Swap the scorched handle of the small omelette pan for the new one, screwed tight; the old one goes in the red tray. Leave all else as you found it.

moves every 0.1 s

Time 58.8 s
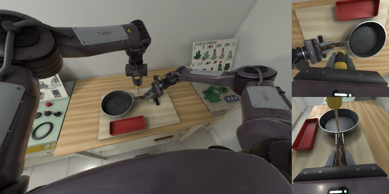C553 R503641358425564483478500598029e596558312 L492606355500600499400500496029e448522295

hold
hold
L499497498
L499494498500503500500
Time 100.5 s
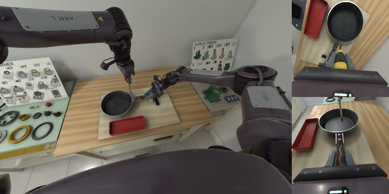C553 R503641358425564483478500598029e595558312 L476596353501599513447489584029e431512288

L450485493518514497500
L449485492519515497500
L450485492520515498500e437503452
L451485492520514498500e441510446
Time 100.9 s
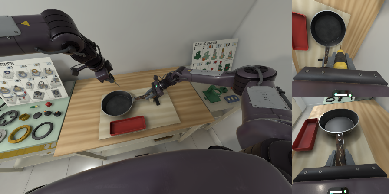C553 R503641358425564483479500598029e596558312 L454590350511591541466465587029e402511270

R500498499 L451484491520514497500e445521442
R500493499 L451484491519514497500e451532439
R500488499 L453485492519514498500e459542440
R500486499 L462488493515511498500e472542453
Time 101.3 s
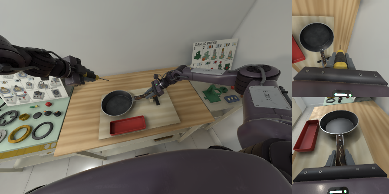C553 R504638358425564483479500598029e597557312 L434583347525575561481442579029e380524243

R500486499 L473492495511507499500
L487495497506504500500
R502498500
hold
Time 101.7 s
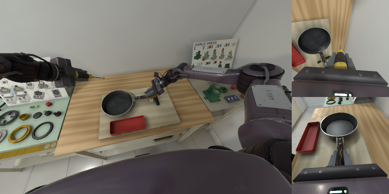C553 R503635358425564483479500598011e598555312 L429582346528570565485436576029e376533233

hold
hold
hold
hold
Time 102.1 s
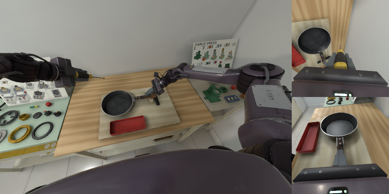C553 R503635358425564483478500598000e598555312 L429582346528571565485436576029e376533233

R501499499500500500540 L511501501498502503500
R502499499500500500540 L523503505495505507500
R508499501500500500540 L533505508492507510500
R514498502500500500540 L539506509490508511500
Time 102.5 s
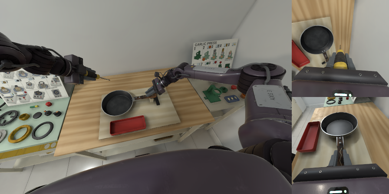C553 R505635359425564483479500598023e599555311 L439584349525579556498443582029e380525244

R514497501500500500536 L541507509490509512500e536467552
R511497500 L541508509490509512500e542470551
R507498500 L540509508489510511500e545478549
L540511508489510510500e549485547
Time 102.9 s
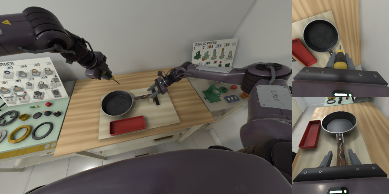C553 R509634359425564483479500598052e600554310 L457588353517591538520459589029e397512266

L540512509489510510500e553490543
L539514509489511509500e557495540
L539514508489511508500
L539515508489511508500
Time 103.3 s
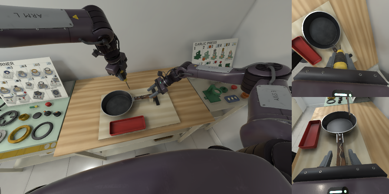C553 R509634359425564483479500598052e600554310 L474595358509598519539479590029e421509282

L538517508489511508500
L536517508489510507500
L529513506491508505500
L520508503494506503500
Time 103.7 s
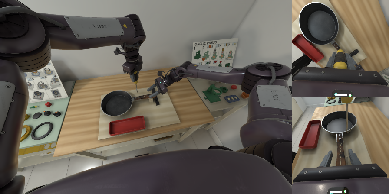C553 R509634359425564483479500598052e600554309 L487601361501600503551496586029e449515292

L509503500498503502500
hold
hold
hold
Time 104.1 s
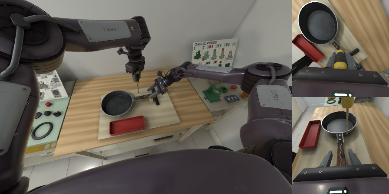C553 R509634359425564483478500598052e600554310 L490602362500600502554499584029e454517293

R495508498501500500500 L499500499500484499500
R490515497 L500500499499467499500
R489514497 L499499499499462500500
R490508497 L499499498500462500500
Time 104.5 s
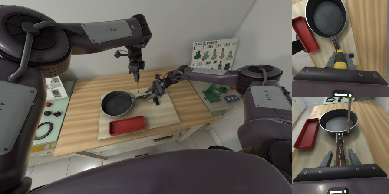C553 R505639358425564484478500598052e597557311 L490602362500600501517499598029e455520294

R492505497 L499499497500461500500e505506502
R494504497 L498499497500461500500
R496502497 L499499497500462500500e506502500
L499500497500462500500
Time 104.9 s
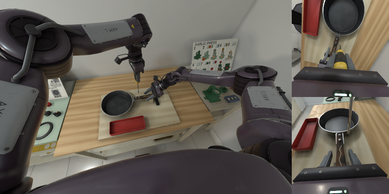C553 R503641357425564484478500598052e596558312 L490602362499600500453499588029e455522295

L499499498500462500500e507502500
L499499498500464500500
L499499497500478500500e505502500
L499500497500492500500
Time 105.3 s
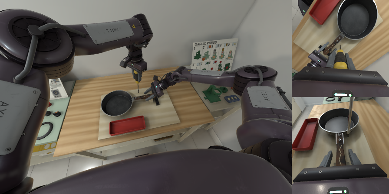C553 R503641357425564484478500598052e596558312 L490602362499600500421499562029e456522295

hold
R500499499500500500460
R500499499500500500460
R499500499500500500460
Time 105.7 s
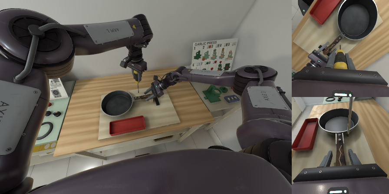C553 R503641358425564484478500598052e596558312 L491602362499600500421499561029e456521295

hold
R499499498500500499460
R500498498500500499466
hold
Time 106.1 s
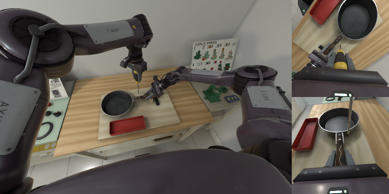C553 R503641357425565484479500598029e596558312 L491602362499600500421499561029e456521294

hold
R499499499
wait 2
L500501488
L501503480
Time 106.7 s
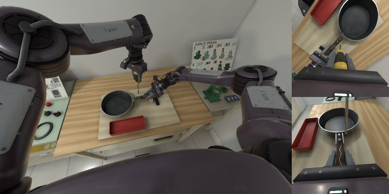C553 R503641358425565483478500598029e596558312 L491603360499600500421499561029e454521294

L500504481500500499500
L500506486
L500508492
L500507496500503500500
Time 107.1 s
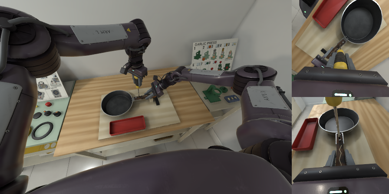C553 R503641358425565483478500598029e596558312 L491606355500600500421500562029e448520295

L500504498500522500500
L498502498500542500500
L498501498500551500500e510489495
L499501498500553501500
